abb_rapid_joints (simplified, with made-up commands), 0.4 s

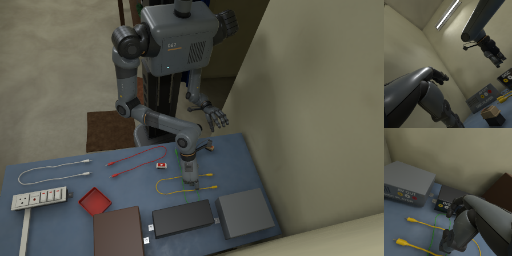R joints 9 12 -31 107 -7 -82 67, 545 -95 112, 2 27 -96, 90 -42 -10, 17, tips 17 23 108, 26 67 109, 6 44 75, -13 40 67. L joints -48 12 -37 109 19 51 -32, 336 133 98, 94 0 -35, -35 0 -94, 96, tips 17 13 122, 29 -106 123, 6 -107 125, -18 -107 121. Torso joints 723. Base. Camera 791 -381 1049, -44 34 -83, 42 90 15
T_ROB_R: MoveAbsJ [8.9,12.0,-31.4,107.3,-6.5,-81.9,66.5], v10, fine, tool0;
T_ROB_R: g_MoveTo 16.7;
T_ROB_R: Set_thumb [17.3,22.6,107.7];
T_ROB_R: Set_index [25.8,67.3,109.3];
T_ROB_R: Set_middle [5.6,44.2,75.0];
T_ROB_R: Set_ring [-13.1,40.3,66.8];
T_ROB_L: MoveAbsJ [-48.5,11.9,-36.7,109.3,19.2,51.3,-32.2], v10, fine, tool0;
T_ROB_L: g_MoveTo 96.0;
T_ROB_L: Set_thumb [16.9,12.7,122.0];
T_ROB_L: Set_index [29.1,-106.0,123.5];
T_ROB_L: Set_middle [5.6,-107.0,124.6];
T_ROB_L: Set_ring [-18.0,-107.0,121.0];
Set_torso [723.1];
Set_base [0.0,0.0,0.0];

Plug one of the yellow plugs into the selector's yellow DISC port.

T_ROB_R: MoveAbsJ [15.7,12.7,-40.1,91.0,-6.9,-71.9,88.4], v300, fine, tool0;
T_ROB_R: g_MoveTo 13.5;
T_ROB_R: Set_thumb [17.3,24.4,107.6];
T_ROB_R: Set_index [26.1,65.4,109.2];
T_ROB_R: Set_middle [5.6,43.5,75.5];
T_ROB_R: Set_ring [-13.0,40.2,67.0];
T_ROB_L: MoveAbsJ [-48.4,11.9,-36.7,109.1,19.2,51.4,-32.2], v10, fine, tool0;
T_ROB_L: Set_index [29.1,-105.9,123.5];
T_ROB_L: Set_middle [5.6,-106.9,124.6];
